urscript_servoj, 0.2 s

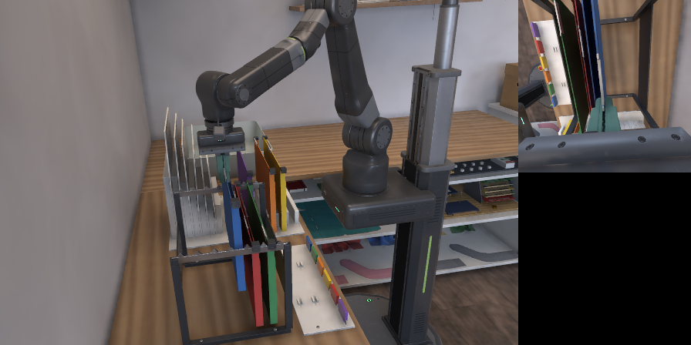R joints -33 33 75 0 72 123, 533 227 342, 0 0 -100, 100 0 0, 2. Torso joints 526. Base. Camera 592 1194 766, -14 -91 -40, -98 17 -5
servoj([-0.5714, 0.5801, 1.3106, -0.0015, 1.2537, 2.1464])
rq_move(251)
set_torso([0.526])
set_base([0.000, 0.000, 0.0000])

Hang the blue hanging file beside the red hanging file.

servoj([-0.5721, 0.6407, 1.3789, -0.0011, 1.1236, 2.1470])
rq_move(255)
set_base([0.000, 0.000, 0.0001])
